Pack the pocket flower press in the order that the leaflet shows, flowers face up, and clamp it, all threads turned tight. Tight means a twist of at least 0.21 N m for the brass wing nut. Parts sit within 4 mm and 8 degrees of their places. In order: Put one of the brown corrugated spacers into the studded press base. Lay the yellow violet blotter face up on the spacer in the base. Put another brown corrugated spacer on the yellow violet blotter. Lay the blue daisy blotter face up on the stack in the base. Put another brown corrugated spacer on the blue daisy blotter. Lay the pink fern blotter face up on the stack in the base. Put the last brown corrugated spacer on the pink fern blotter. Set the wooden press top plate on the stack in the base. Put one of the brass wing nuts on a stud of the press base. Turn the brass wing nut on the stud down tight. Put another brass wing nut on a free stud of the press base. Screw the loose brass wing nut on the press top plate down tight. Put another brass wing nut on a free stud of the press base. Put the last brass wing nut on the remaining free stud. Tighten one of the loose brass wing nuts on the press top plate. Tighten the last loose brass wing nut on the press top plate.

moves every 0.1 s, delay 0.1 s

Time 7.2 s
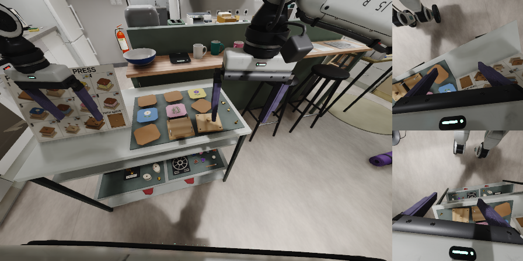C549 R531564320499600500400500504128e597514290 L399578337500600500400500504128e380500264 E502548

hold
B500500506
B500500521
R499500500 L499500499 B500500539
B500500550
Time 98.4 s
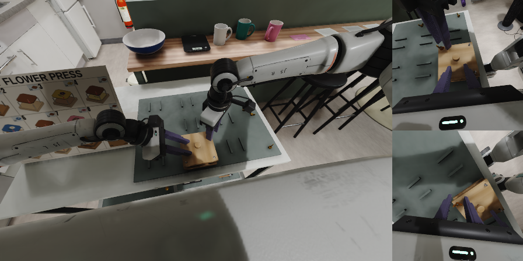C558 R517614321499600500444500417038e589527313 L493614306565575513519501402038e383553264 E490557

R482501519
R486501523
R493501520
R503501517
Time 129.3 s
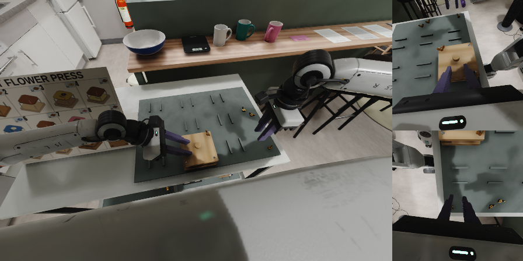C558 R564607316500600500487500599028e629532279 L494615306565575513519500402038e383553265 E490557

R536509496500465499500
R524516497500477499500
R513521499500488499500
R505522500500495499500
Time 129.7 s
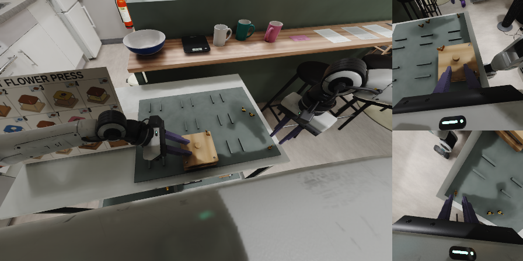C558 R579611313499600500441500581028e635533264 L494615306565575513519500402038e383553265 E490557

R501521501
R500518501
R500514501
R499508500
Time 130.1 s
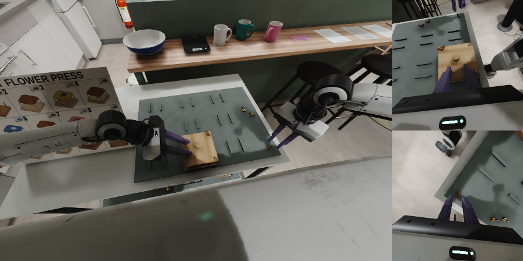C558 R581620313500600500438500578028e635534265 L494615306565575513519500402038e383553265 E490557

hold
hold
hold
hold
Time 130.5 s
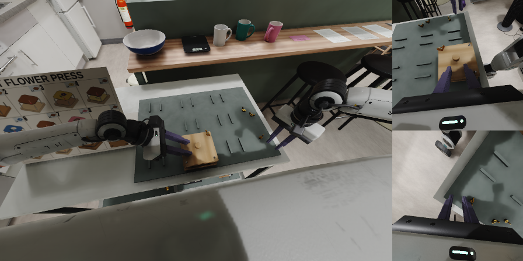C558 R581622313500600500438500578028e634534265 L494615306565575513519500402038e383553265 E490557

R500494501
R500486502
R500474503
R498466505
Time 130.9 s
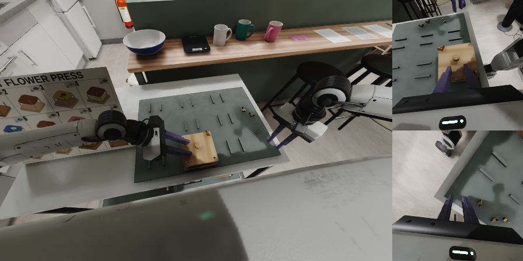C558 R581619313500600500438500578028e635534265 L494615306565575513519500402038e383553265 E490557

R490476519499500501500e495495518
R484493531e488497534
R486510527e488500530
R492521516e491503519
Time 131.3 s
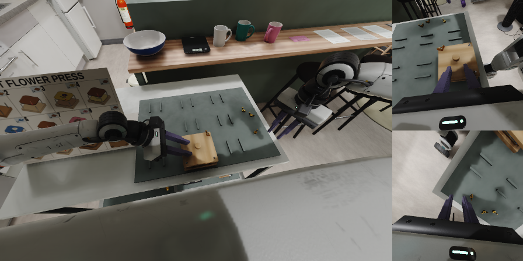C558 R577609321499600499438500578028e632532271 L494615306565575513519500402038e383554265 E490557

R497524507
R499523502
R500519501
R500515500
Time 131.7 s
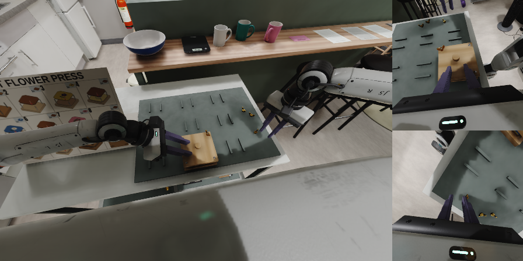C558 R575618325500600499438500578028e629534277 L494615306565575513519500402038e383553265 E490557

R500508500
R500503501
hold
hold
hold
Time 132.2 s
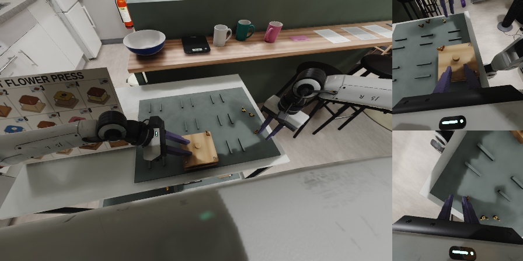C558 R575622325499600500438500578028e629535278 L494615306565575513519500402038e383553265 E490557

R500495500
R500487500
R500475501
R499468504500499500500
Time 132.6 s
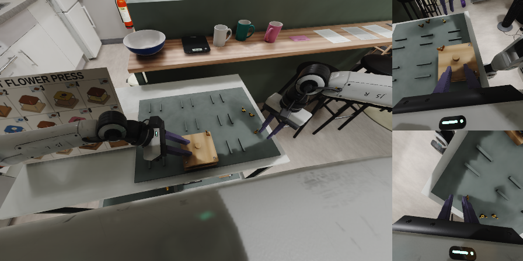C558 R575618325499600500438500578028e630534277 L494615306565575513519500402038e383553265 E490557

R493476515500496500500
R487491525500492499500
R489508521500493499500
R495520511
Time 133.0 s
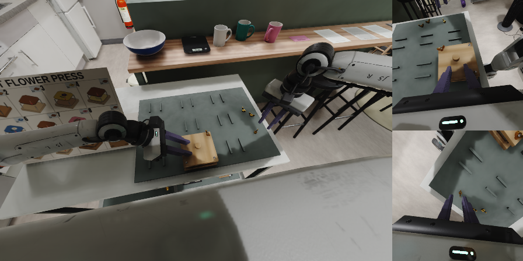C558 R571610332500600500432500573028e627533281 L494615306565575513519500402038e383553265 E490557

R499524504500499500500e496501507
R499522502e497502504
R499518501
R500514500
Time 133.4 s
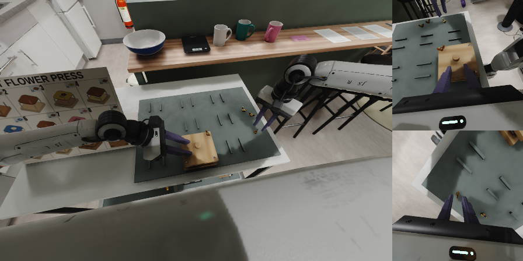C558 R570619333500600500431500572028e625534285 L494615306565575513519500402038e383553265 E490557

R501508501
hold
hold
hold
hold
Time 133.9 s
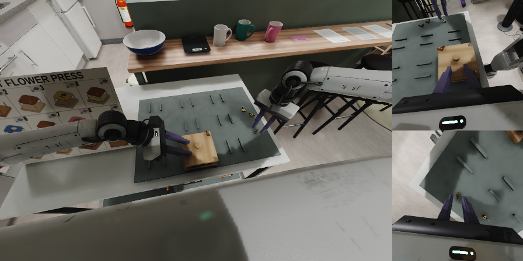C558 R571622333500600500431500572028e624535285 L494615306565575513519500402038e383553265 E490557

R499505500500499501500
R499511500
R500513501499499500500
R500513501
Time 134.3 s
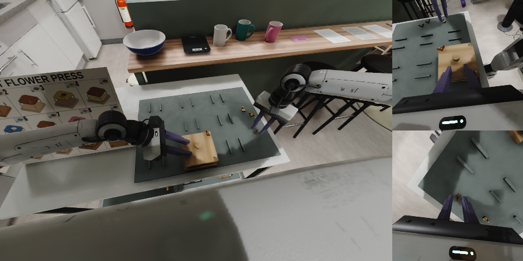C558 R570625333499600500430500571028e624536285 L494615306565575513519500402038e383553265 E490557

R500512501
R500510500
R500506500
hold
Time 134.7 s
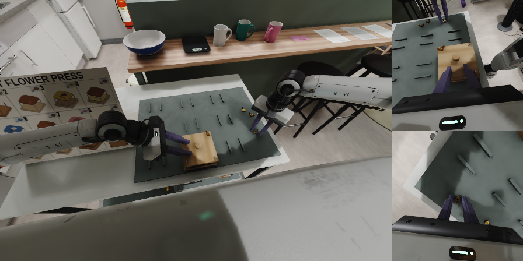C558 R570629333500600499430500571028e623537286 L494615306565575513519500402038e383553265 E490557

hold
R499501501500500500480
hold
hold
hold
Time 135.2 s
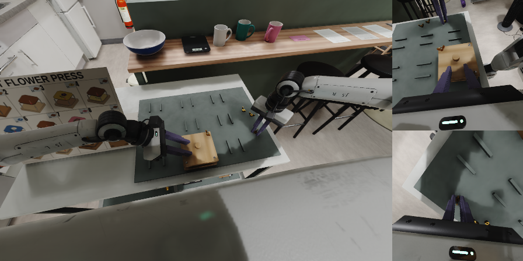C558 R570630333500600500430500571012e623537287 L494615306565575513519500402038e383553265 E490557

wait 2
R501494501500500500496
R501486501
R500473501
R498463500
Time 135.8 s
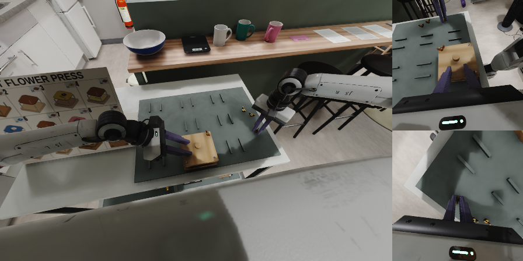C558 R570626333500600500430500571012e624536286 L494615306565575513519500402038e383553265 E490557

R491459496500496500500
R483462490499492500500
R472475483499488500500e494491510
R463490478499484500500e489495516
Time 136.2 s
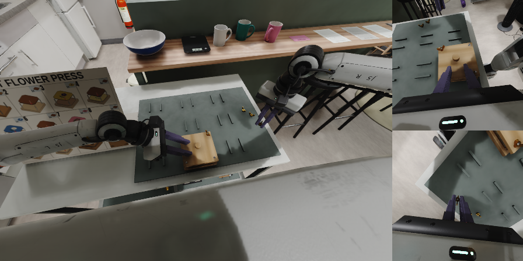C558 R566609331499600500425499567012e625532285 L494615306565575513519500402038e383553265 E490557

R460499476500482500500e485499520
R459501476500482500500e481500521
R459501476499482500500e479499524
R459500476499482501500e477500524
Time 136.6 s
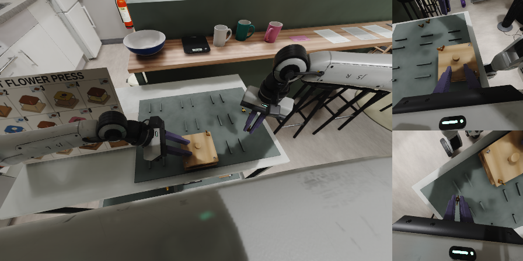C558 R550607320500600500411500545012e619531293 L494615306565575513519500402038e383553265 E490557

R459500476500482501500e474499524
R460501475500482501500
R460500476499483500500
R462501478499484500500
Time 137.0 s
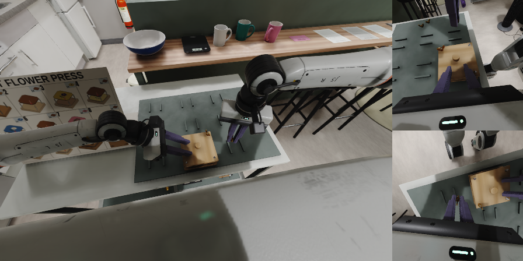C558 R532607309500600500402500519012e606531304 L494615306565575513519500402038e383553265 E490557

R470504483500487501500
R480508489500491501500
R490510495499495501500
R497509499
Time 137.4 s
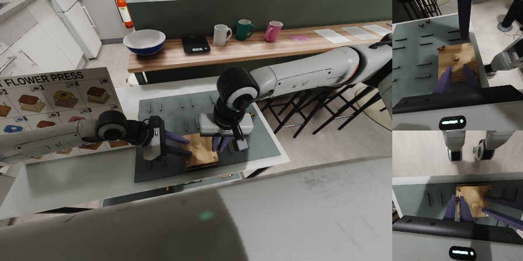C558 R518608301500600500400500499012e592532312 L494615306565575513519500402038e383553265 E490557

R500505501
hold
hold
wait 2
R500503497
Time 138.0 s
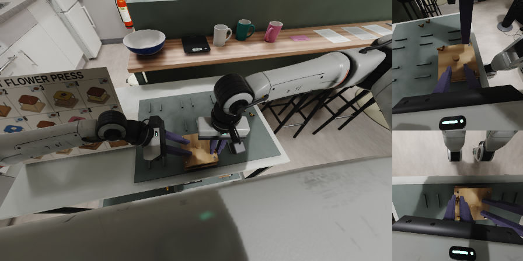C558 R518610301499600499400499498012e592533312 L494615306565575513519500402038e383553265 E490557

R500505493501500499500
R500506491
R501505492
R501505496
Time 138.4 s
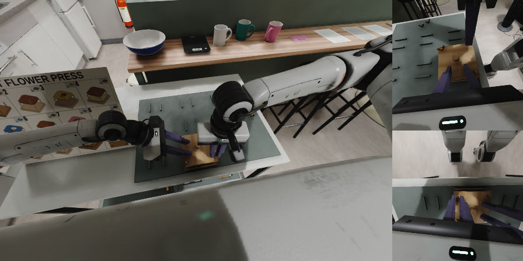C558 R518612298500600501400500498012e590534313 L494615306566574513519500402038e383553265 E490557

R500505499
R500505501
R500504501
R500504501
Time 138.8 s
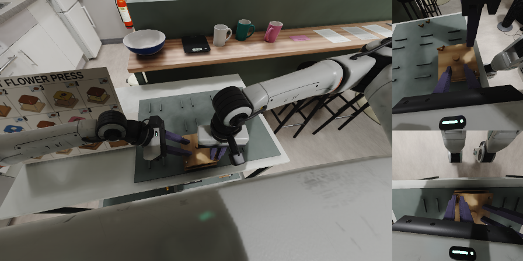C558 R518614297500600500400500498012e590536313 L494615306565575513519500402038e383553265 E490557

R500504501
hold
hold
hold
R500502501
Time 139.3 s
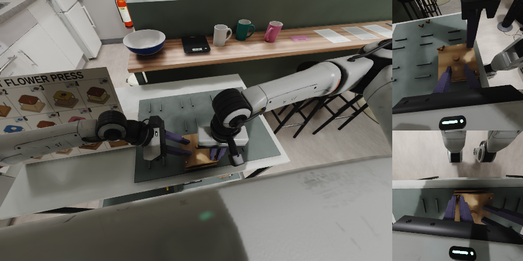C558 R518615297500600500400500498012e590536313 L494615306565575513519500402038e383553265 E490557

R500503501
R500504500
R500504500500504500500
R500503500500522500500e499502500
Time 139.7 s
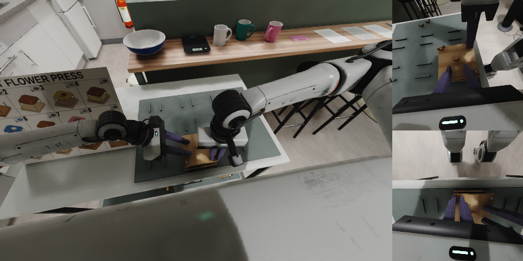C558 R518616297500600500400500499012e590537313 L494615306565575513519500402038e383553265 E490557

R500503500500542500500
R500503500500551500500
R500503500499550501526
R500503500499532501500e501502499
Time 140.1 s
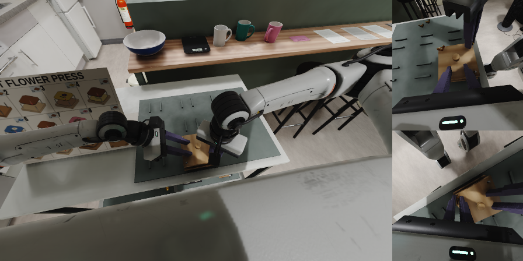C558 R518616297501600501417500556012e590539313 L494615306566574513519500402038e383553265 E490557

hold
R500501501500502500500
R500500501500497500500
R500499502500479500500
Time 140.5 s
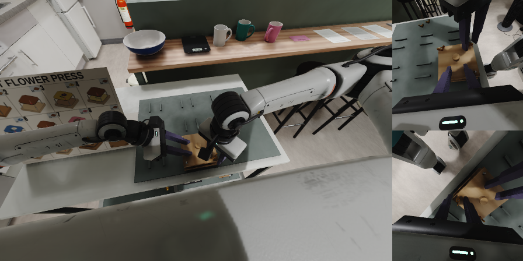C558 R518617297500600500429500570038e590539312 L494615306566574513519500402038e383553265 E490557

R500498502500461500500
R500497501500453500500
R500498501499451499500
R500499501500451499500
